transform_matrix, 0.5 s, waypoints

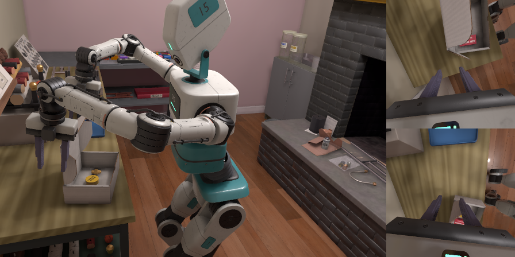R 506 -127 1013, 17 8 -98, -98 16 -16, 56. L 562 213 1013, 14 -13 -98, -97 16 -16, 56. Base. Camera 378 1107 1559, -25 -87 -43, -97 24 7
right matrix: -0.143 -0.975 0.169 0.506 -0.985 0.157 0.075 -0.127 -0.100 -0.155 -0.983 1.013; gripper: 0.056
left matrix: -0.177 -0.975 0.137 0.562 -0.979 0.160 -0.127 0.213 0.102 -0.156 -0.982 1.013; gripper: 0.056
base: 0.000 0.000 0.000

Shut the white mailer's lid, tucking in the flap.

right matrix: -0.025 -0.995 0.101 0.489 -0.995 0.034 0.090 -0.092 -0.093 -0.098 -0.991 1.010
left matrix: -0.313 -0.948 0.066 0.537 -0.945 0.304 -0.117 0.182 0.091 -0.099 -0.991 1.010
